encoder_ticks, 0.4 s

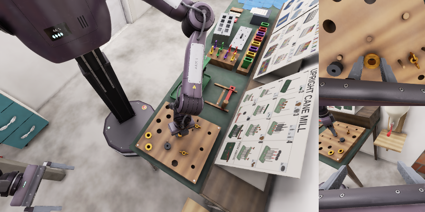R joints 49 87 -88 106 -10 23 55, 462 -284 213, 47 67 -57, 82 -57 0, 110. L joints 60 34 -97 74 -60 -16 -65, 471 197 29, 0 0 -100, 19 98 0, 35. Torso joints 831. Base. Camera 680 18 766, -47 20 -86, 53 84 -9
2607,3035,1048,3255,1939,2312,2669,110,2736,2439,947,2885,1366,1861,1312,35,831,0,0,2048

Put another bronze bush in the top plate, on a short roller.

2607,3035,1048,3256,1939,2312,2669,110,2748,2455,955,2917,1345,1857,1328,24,831,0,0,2048
